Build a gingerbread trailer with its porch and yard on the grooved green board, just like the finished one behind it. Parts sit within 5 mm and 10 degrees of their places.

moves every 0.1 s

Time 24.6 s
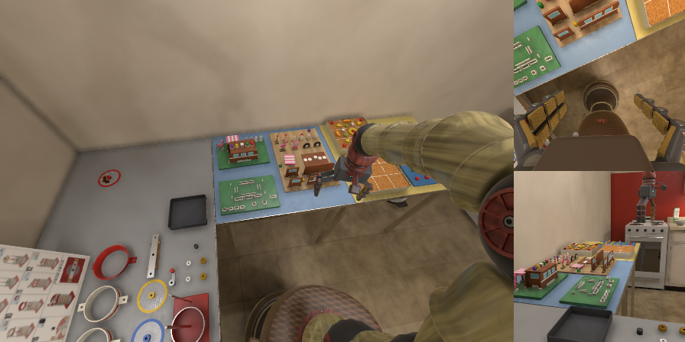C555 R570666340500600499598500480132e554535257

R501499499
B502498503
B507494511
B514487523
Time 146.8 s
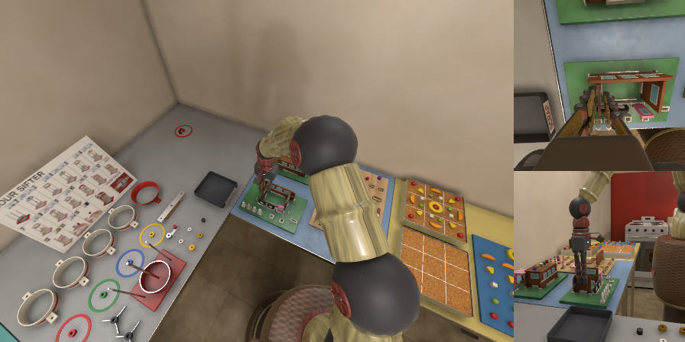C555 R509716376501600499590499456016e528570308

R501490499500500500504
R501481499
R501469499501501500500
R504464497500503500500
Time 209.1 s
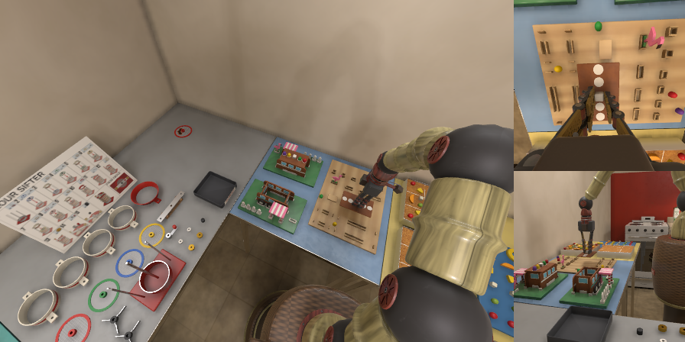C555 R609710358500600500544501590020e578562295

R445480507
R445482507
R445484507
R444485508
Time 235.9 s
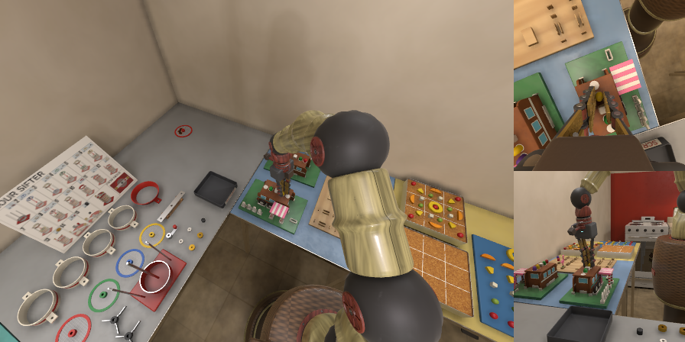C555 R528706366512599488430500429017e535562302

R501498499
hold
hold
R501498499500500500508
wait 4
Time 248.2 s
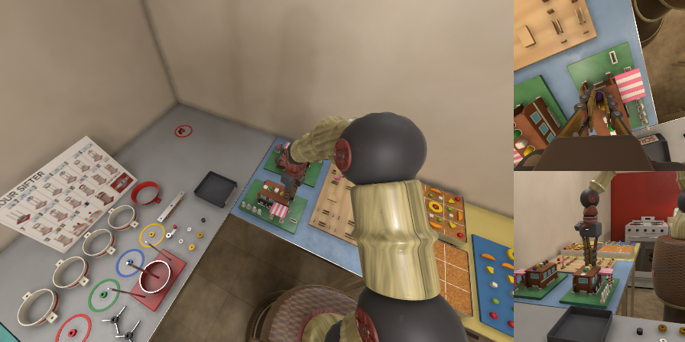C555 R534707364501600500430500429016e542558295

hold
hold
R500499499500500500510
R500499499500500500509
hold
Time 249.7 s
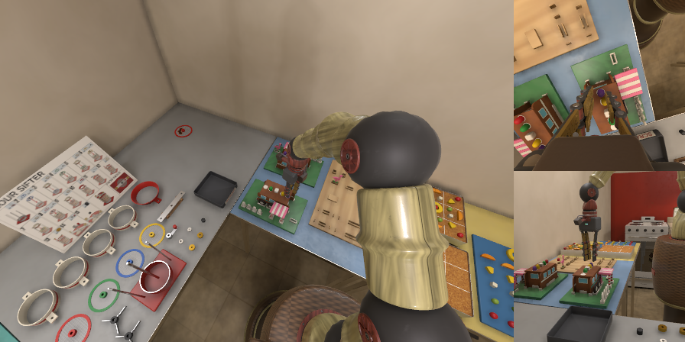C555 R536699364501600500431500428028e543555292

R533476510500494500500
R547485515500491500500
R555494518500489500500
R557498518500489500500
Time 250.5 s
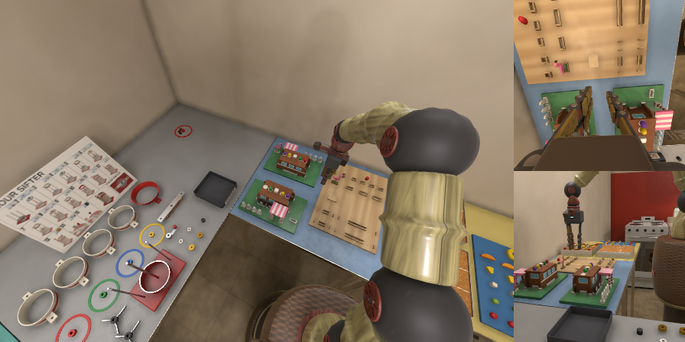C555 R574696378500600499452499412030e561559299

R556507518501489499500
R556507518501489499500
R556509517500489499500
R555510517500489499500
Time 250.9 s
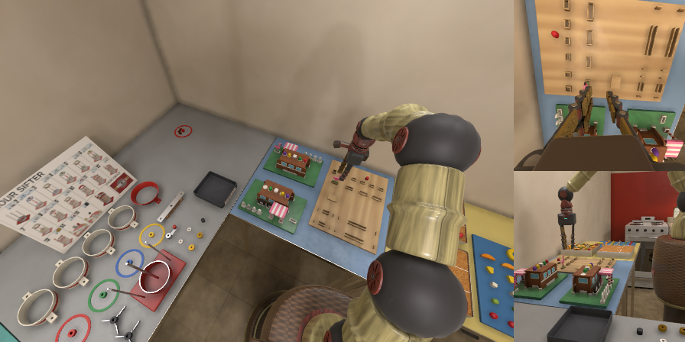C555 R597699386500600499467499406030e572567305

R555512517501489499500
R554513517501489499500
R554514517501490499500
R553516517501490499500
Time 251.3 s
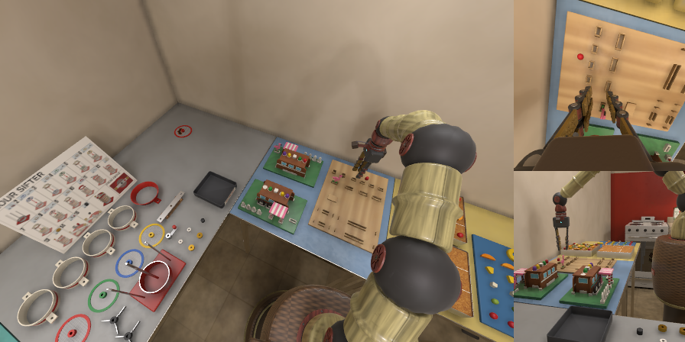C555 R622706394500600499483499401030e584578312

R552519517501490499500
R548522516501490499500
R539524513501492499500
R528525509501494499500
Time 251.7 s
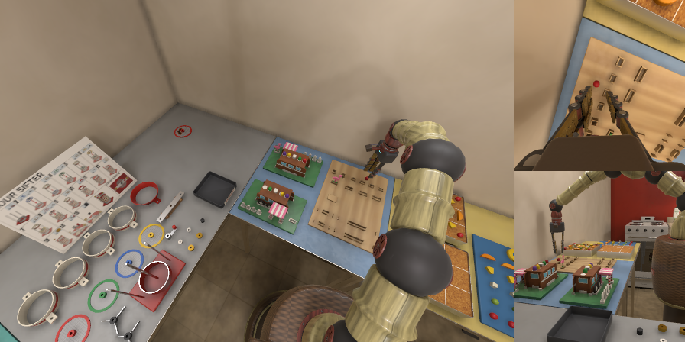C555 R640716400499600499496499400030e594594318

R513521505
R503514502
R498505500
hold
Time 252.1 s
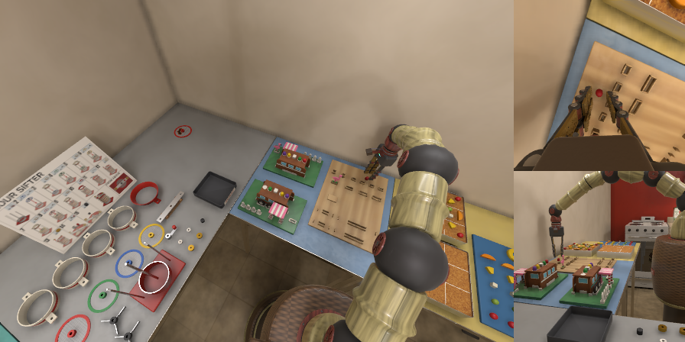C555 R642722401500600500498500400030e597601320

hold
hold
hold
hold
R497498499
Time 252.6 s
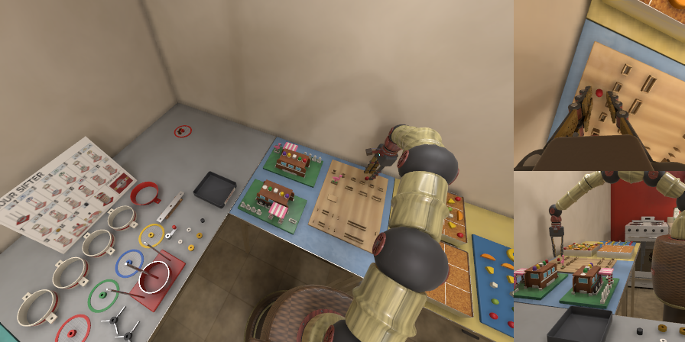C555 R642722401500600500498500400030e597601320

R496498499
hold
hold
hold
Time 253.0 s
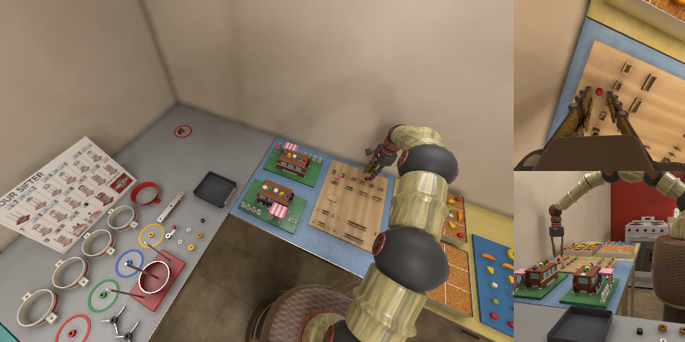C555 R642722401500600500498500400030e597600320

R499504499
R499510499
R498514499
R499512499
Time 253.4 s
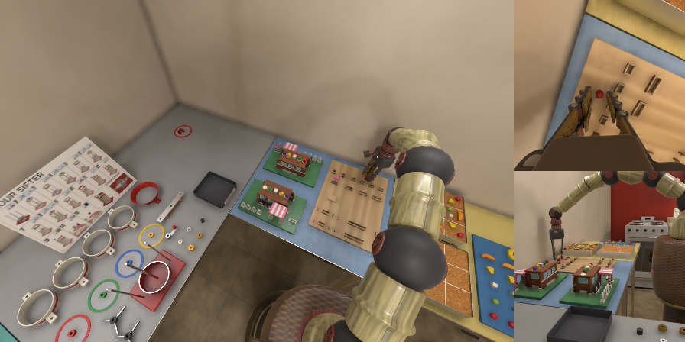C555 R642726402500600500497500400030e597603321

R499507498
hold
hold
R498498499500500500484
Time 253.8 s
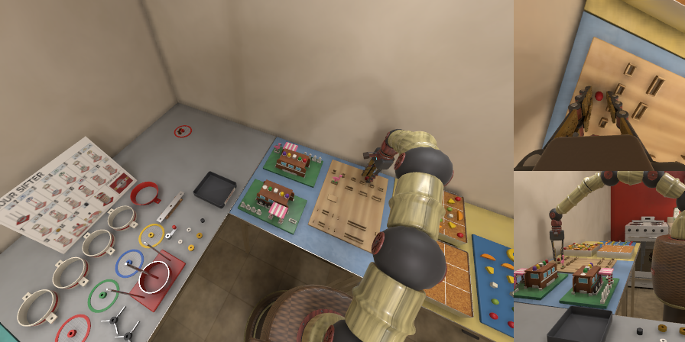C555 R642728401500600500497500400030e598604321

hold
hold
hold
hold
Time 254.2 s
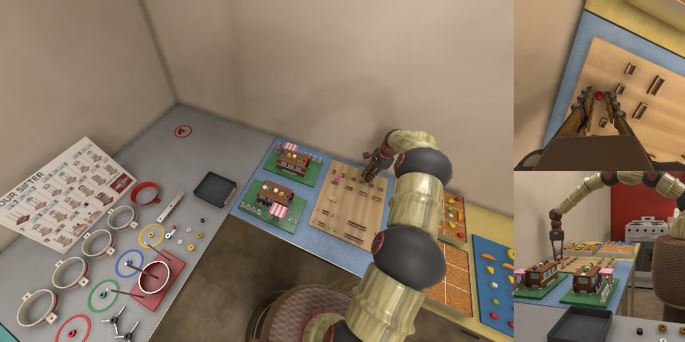C555 R642728401500600500497500400024e598604321

hold
hold
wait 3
R499489499
R497479498
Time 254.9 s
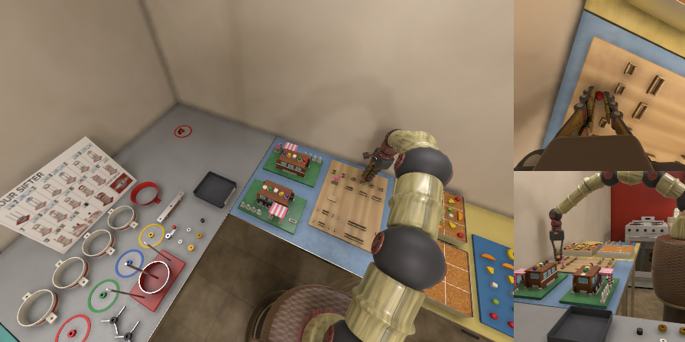C555 R642727401500600500497500400016e597604321

R486467497
R472463494
R459464492500501500500
R450469490
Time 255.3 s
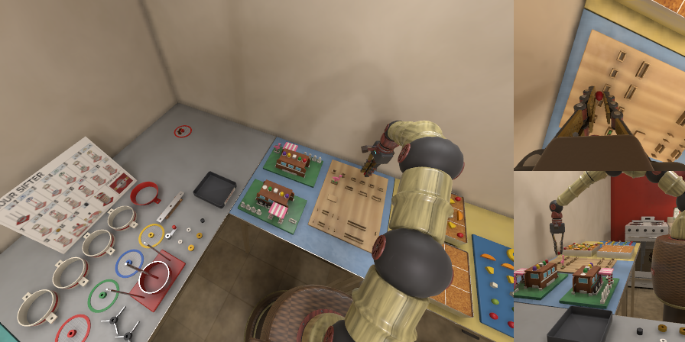C555 R635715400500600500497500400016e591590317

R446475490499501500500
R445478490499502500500
R444481489
R443482489500501501500
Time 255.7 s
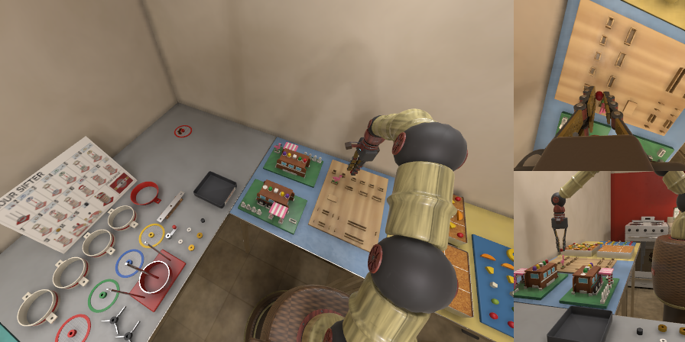C555 R611705395501600500495500400016e579577313

R443483488499501501500
R443485488499502501500
R443487489
R443488489500501501500
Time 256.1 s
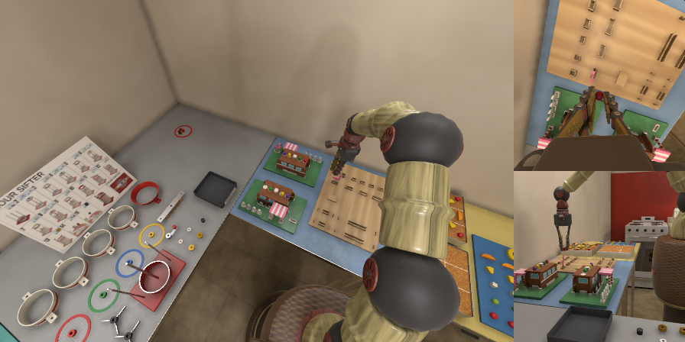C555 R587699391501600500493500400016e567568308

R443488489500502501500
R443488489
R443490488
R443492488499501501500
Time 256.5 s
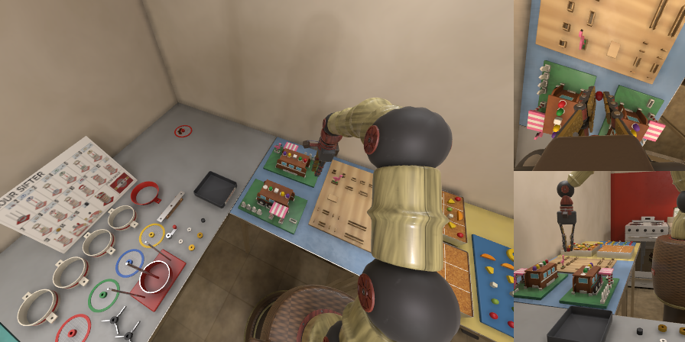C555 R567695387501600500491500400016e555561303

R443493488499502501500
R443493488500502501500
R443495488500502501500
R443495488
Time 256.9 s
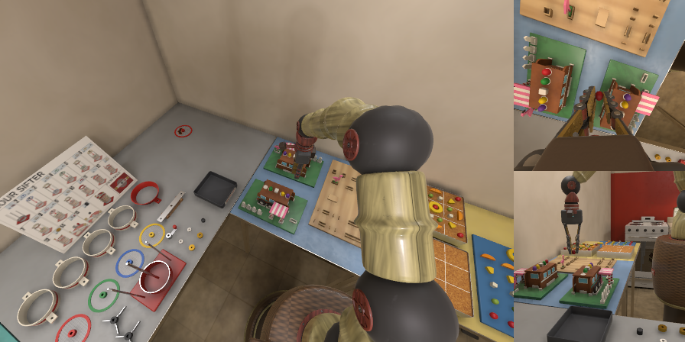C555 R540693382501600500488500401016e545558299

R443498488500501501500
R444501488500502501500
R445505489
R449510490
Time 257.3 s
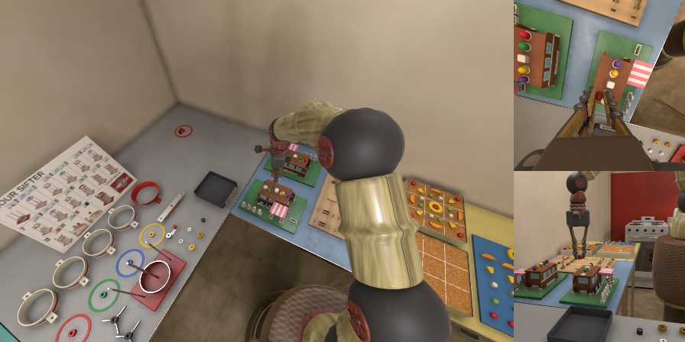C555 R517694378501600500486500401016e535558297

R468519493
R489525496500501501500
R501523499
R503515500
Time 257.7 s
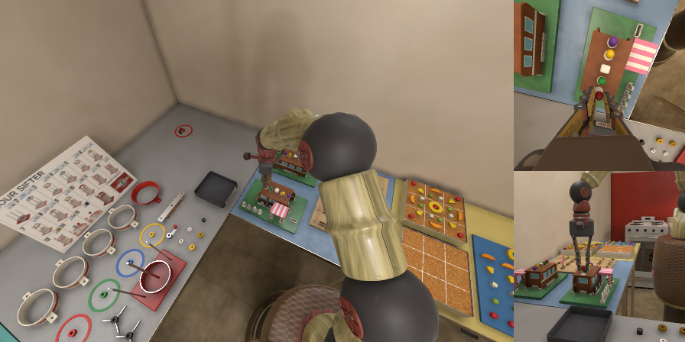C555 R509703376501600499485500401016e530563301

R501506499
hold
hold
hold
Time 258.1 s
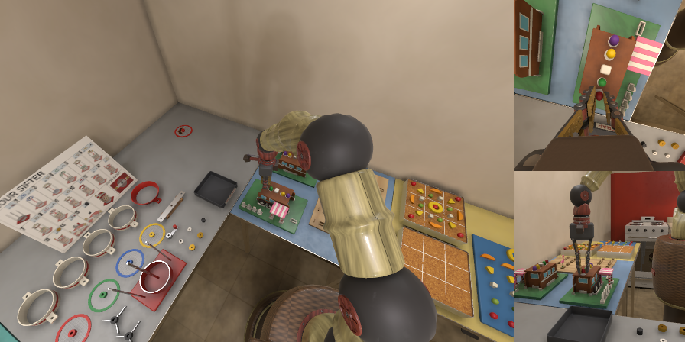C555 R509705376501600500485500401016e530564301

hold
hold
R502498499
R503498499
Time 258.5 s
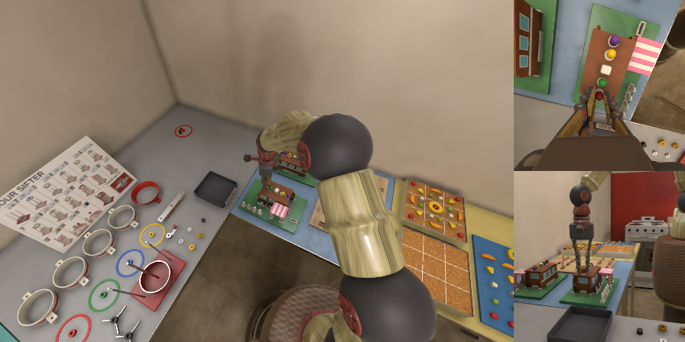C555 R509705376500600500485500401016e530564301

R503499498
R502499498
hold
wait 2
R500500499
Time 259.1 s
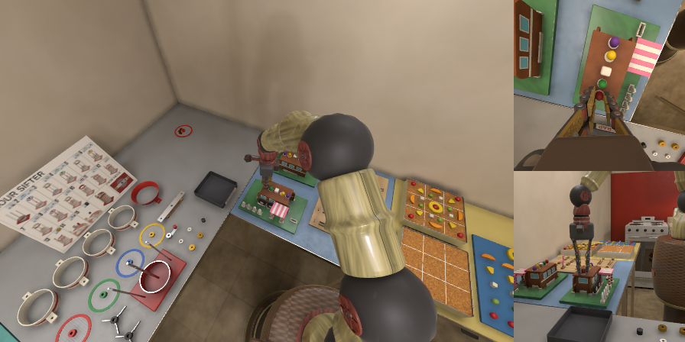C555 R510705376500600500485500401016e530564302

R500502499
R500503499
R501502499
R501501499
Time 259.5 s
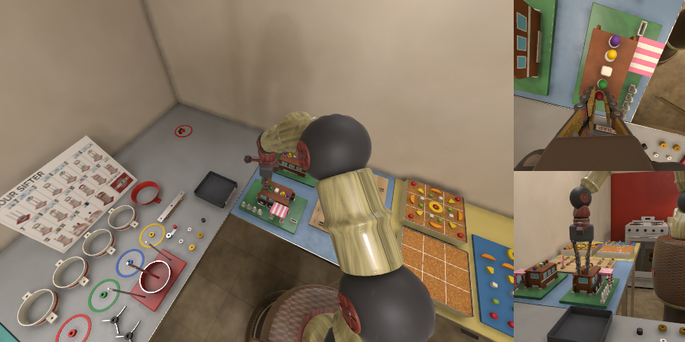C555 R509707376500600500485500401016e530565302

hold
hold
hold
R501498498500500500509
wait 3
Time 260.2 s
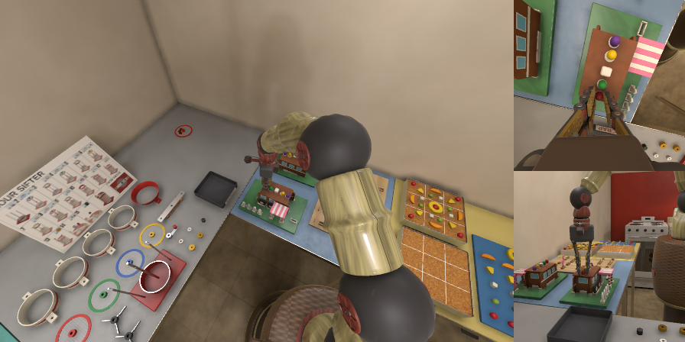C555 R509707376501600500485500401019e530565302

hold
hold
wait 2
R501490499500500501495
R502480499
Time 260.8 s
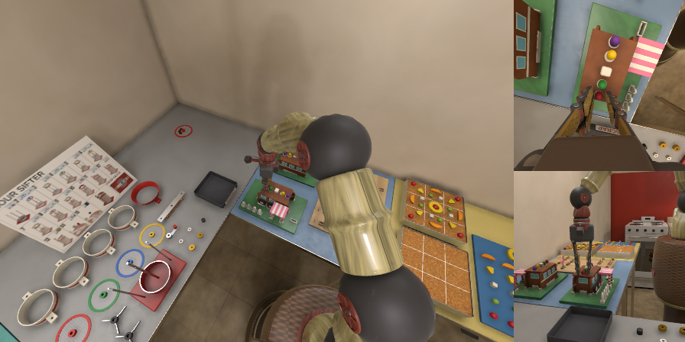C555 R509706376500600499485499401025e530564302

R508470501
R518466502500501500500
R534470506500503500500
R548478509500505500500
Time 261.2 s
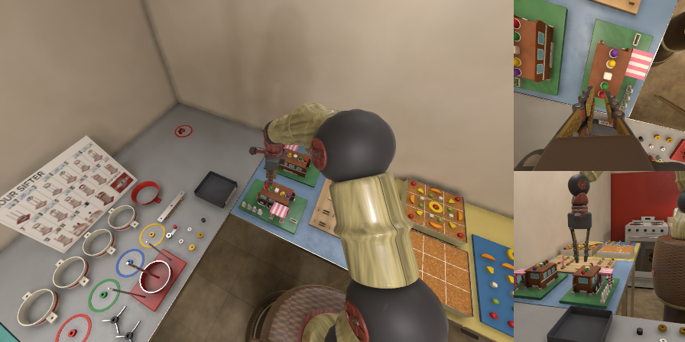C555 R517694378500600500483500401020e535558298

R556487511499506499500
R558490512500506499500
R558494511500505499500
R558496510500506500500
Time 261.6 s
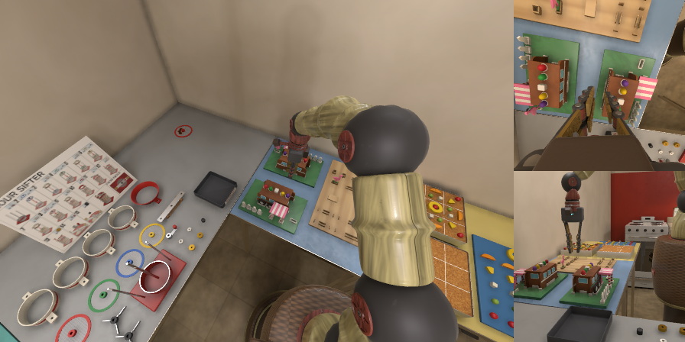C555 R539690382500600500476499403020e545558298

R558498511500506499500
R559501511500506499500
R559503511500505499500
R558505511501505499500
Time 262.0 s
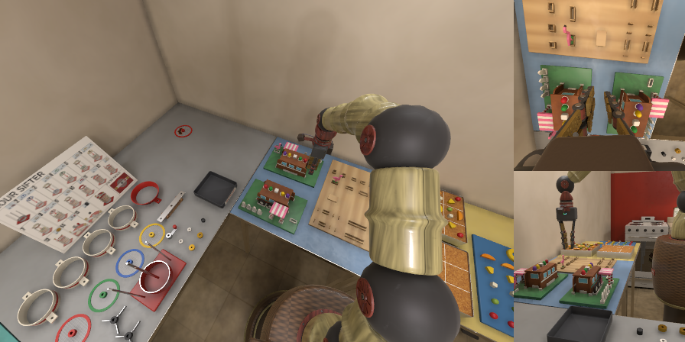C555 R563691388499600499467499405020e556561302

R558506511501506499500
R557509510500506499500
R556512511500505499500
R553517510500505499500
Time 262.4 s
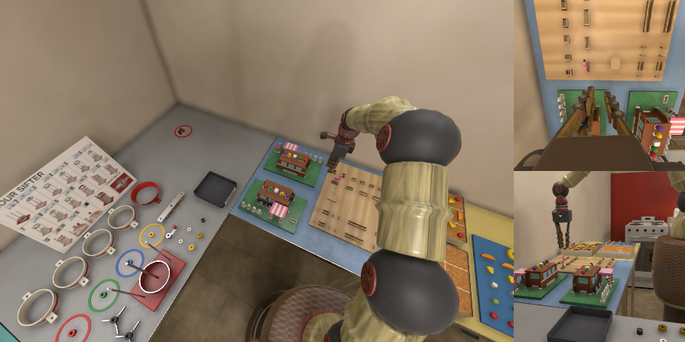C555 R586695393500600499460499408020e566567308

R543521508501504499500
R531523505501503499500
R515520502
R504514500
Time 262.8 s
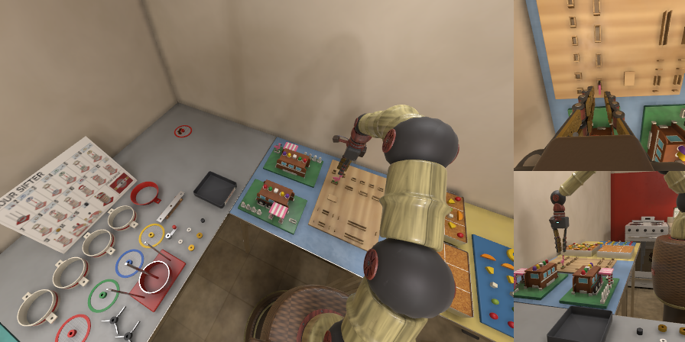C555 R599705395500600499456499410020e573575313

R499506499
hold
hold
hold
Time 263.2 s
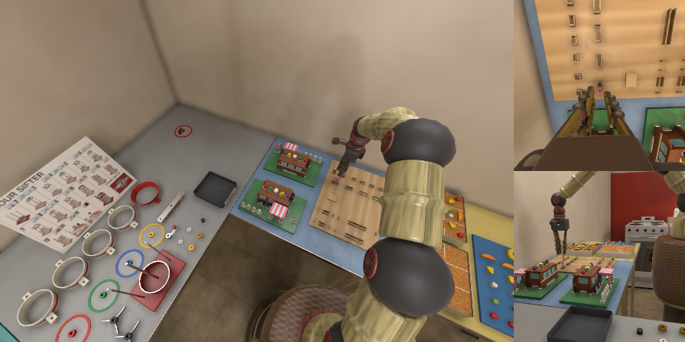C555 R599707395500600499456500410020e574576313

R500499499
hold
R499499499
hold
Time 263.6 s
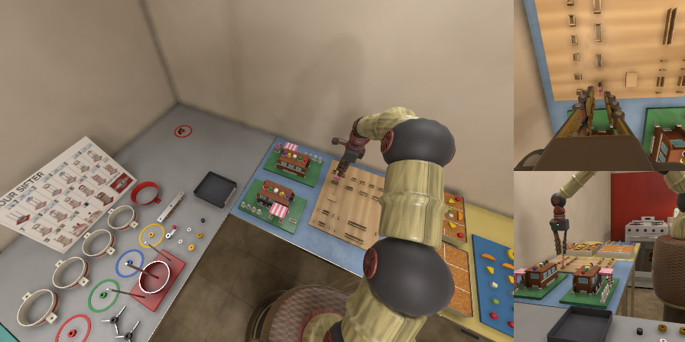C555 R599707396500600499456500410020e574576313

hold
hold
R499506498
R499514498
R499521498
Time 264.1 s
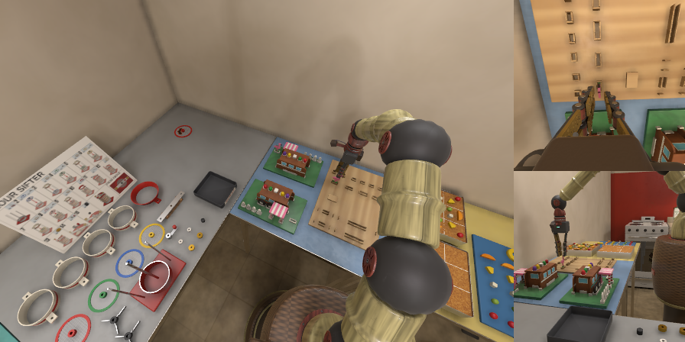C555 R599711395500600499456499410020e574578315

R500523499
R500522499500501500500
R500517498
R500509498
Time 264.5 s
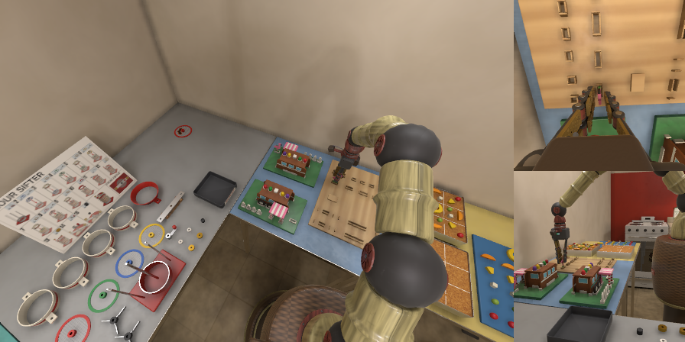C555 R599720395500600499455499411020e575583317

hold
R500498499
R500498499501500500487
hold
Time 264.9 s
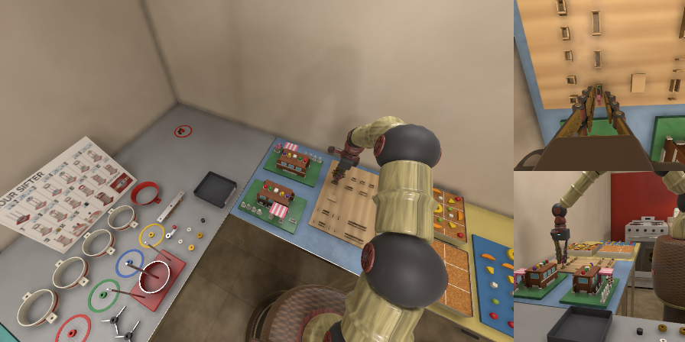C555 R599720395500600500455500411020e575583318

hold
hold
hold
hold
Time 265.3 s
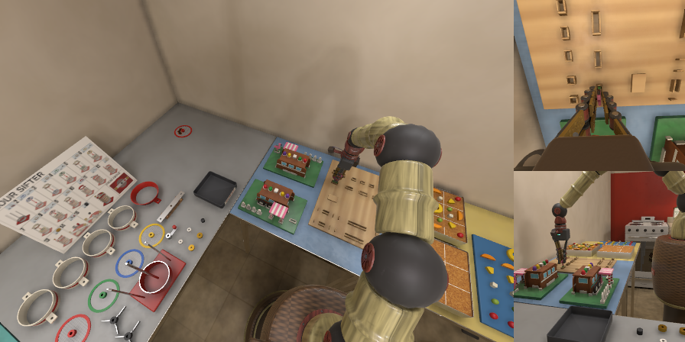C555 R599720395500600500455500411008e575583317

hold
hold
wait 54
R500490499
R499481498500499500500
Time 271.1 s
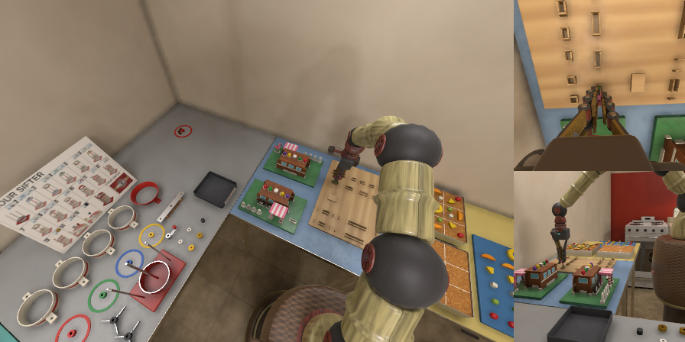C555 R599718395500600500455500411006e574583317

R496473496500494500500
R492472491500488500500
R490476490500484500500
R488484488499482500500
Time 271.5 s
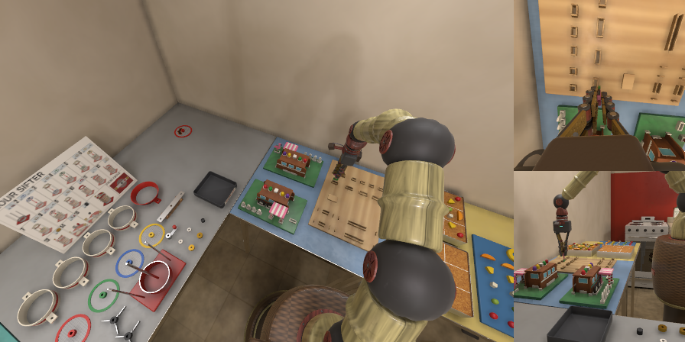C555 R595708392501600500472500404006e572575313

R488490487499481500500
R488491488500480500500
R487492487500480501500
R487493487500481501500
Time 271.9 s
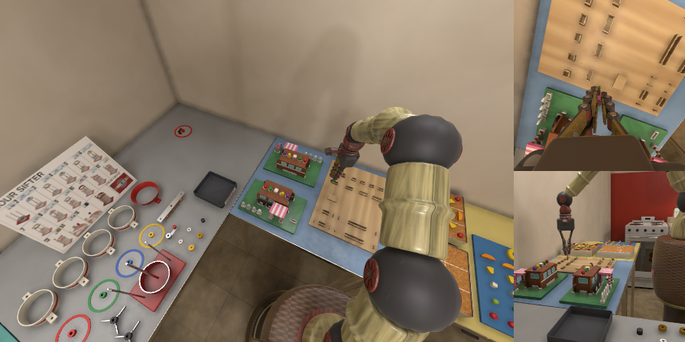C555 R590706387500600500500500400006e569570308

R487494487499481500500
R488494488500481500500
R488494488500480500500
R488495487500480500500
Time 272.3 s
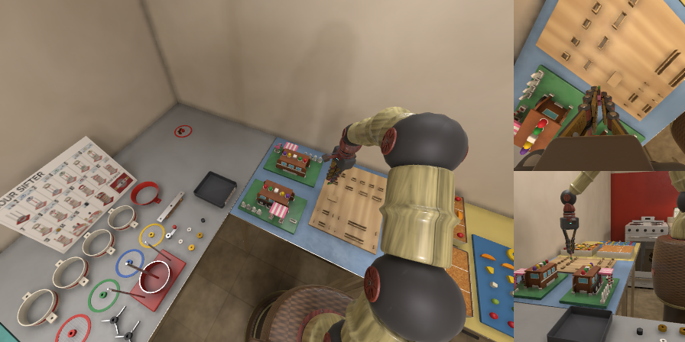C555 R585704383501600500528500404006e566566305

R487495487499481500500
R487496487499481501500
R488496488500481501500
R488496487500481500500
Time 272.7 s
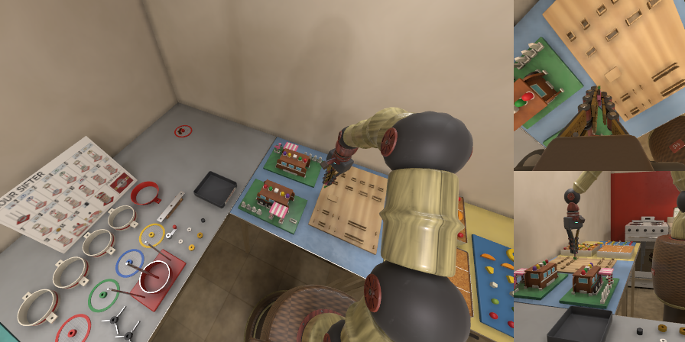C555 R580703379500600500550500413006e564563302

R488496488500481500500
R488496487500481500500
R488497487500481501500
R488497487500481501500
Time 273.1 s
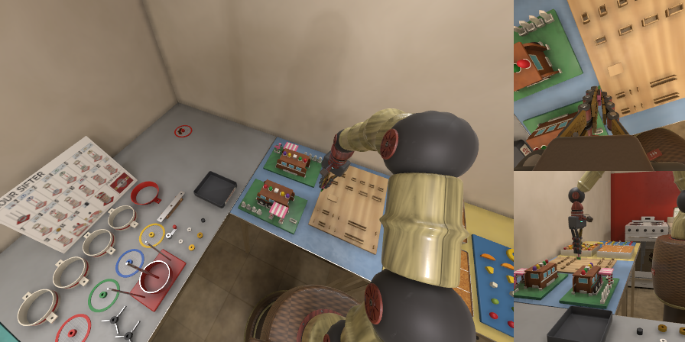C555 R574702373500600500574500433006e561560298

R488498488500480500500
R488498488500480500500
R488498488499481500500
R488497487500481500500
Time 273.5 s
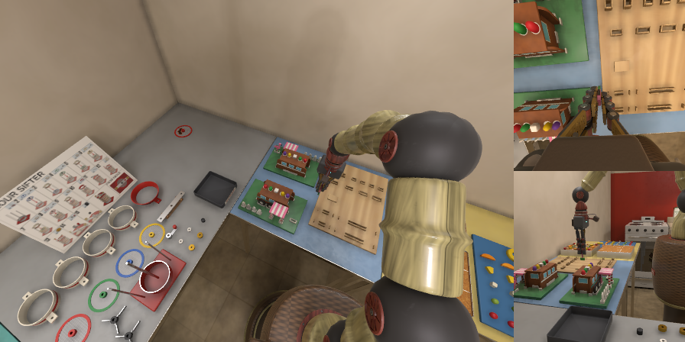C555 R569702369500600500590500456006e559558296

R488498487500481500500
R488498487500481501500
R488499488500481501500
R489499488500481500500
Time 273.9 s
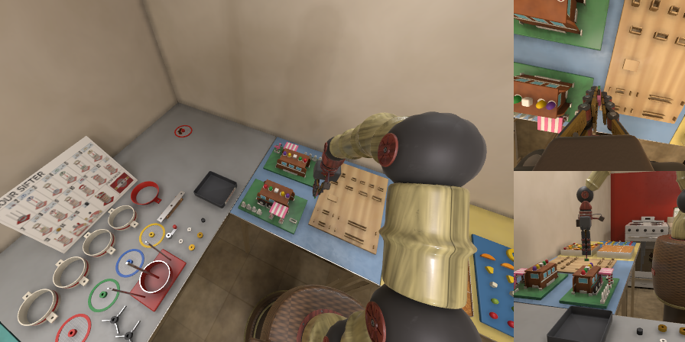C555 R564702364500600500598500482006e556556293

R488499487500481500500
R488499488500480500500
R488500487499480500500
R488500488500481500500
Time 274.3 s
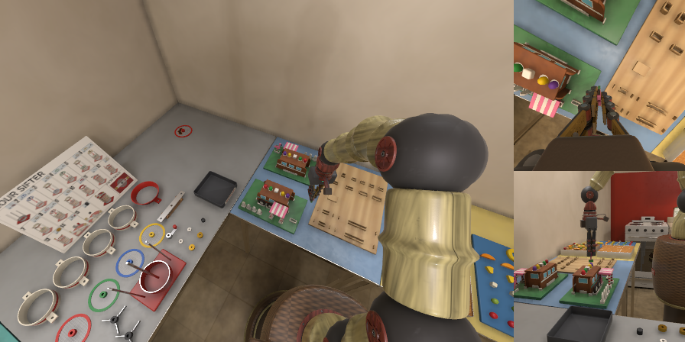C555 R559702360500600500599500510006e554554290

R488500488500481501500
R488501487500481501500
R489500487500481500500
R488500487500481500500
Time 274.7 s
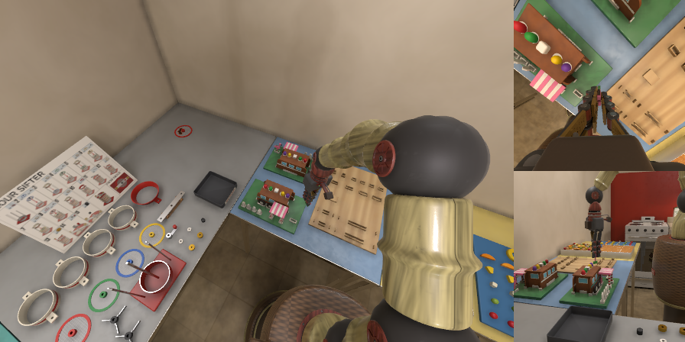C555 R554703355500600500593500537006e552553288

R488501487500481500500
R488502488500481500500
R488503488500481500500
R488503488500481500500
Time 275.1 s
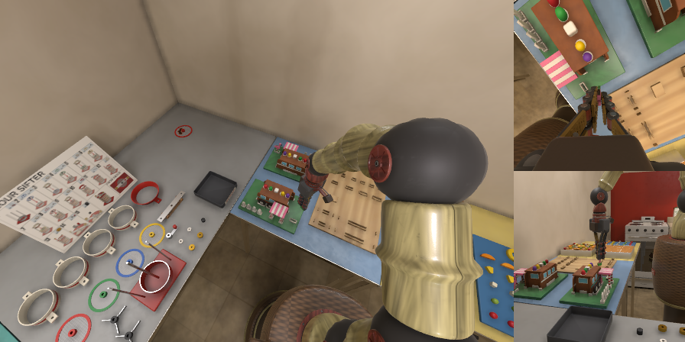C555 R549704350500600500579500561006e549552286

R488504487500481501500
R488504487500481501500
R488506488500481500500
R489508488500481500500
